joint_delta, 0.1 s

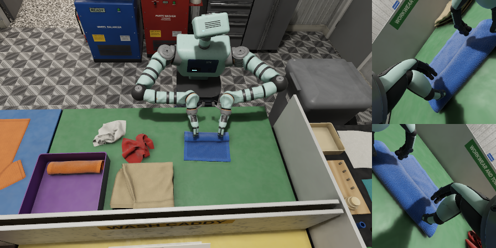R joints 84 48 -71 122 69 -102 116, 512 -53 856, 10 0 -99, 98 15 10, 40, tips 13 13 105, 18 66 105, 3 66 105. L joints 97 60 -89 126 64 -83 116, 512 98 856, 10 0 -99, -98 17 -10, 39, tips 13 -14 104, 18 -65 105, 3 -65 105. Torso joints 162. Base. Camera 1237 -173 1953, -58 5 -81, 2 100 5

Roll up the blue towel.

R486494489512469490519505t500496500i500504500m500504500 L482494493514465482528506t500504500i500496500m500496500
